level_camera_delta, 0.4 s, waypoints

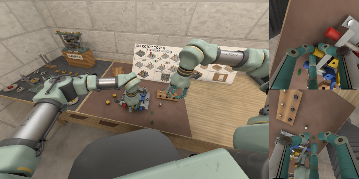R 217 385 326, 0 100 0, -27 0 -96, 23, tips 0 -20 147, 16 10 146, -16 9 146. L -17 522 324, 0 100 0, -74 0 68, 15, tips 0 20 146, 8 -4 146, -14 -13 145. Base. Head -12 46. Camera 1378, 0 72 69, 100 0 0

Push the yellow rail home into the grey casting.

R500500500500500500501t500499500i500500500m500500500 L500500500500500500529t500512500i514492500m483496501 B500500500
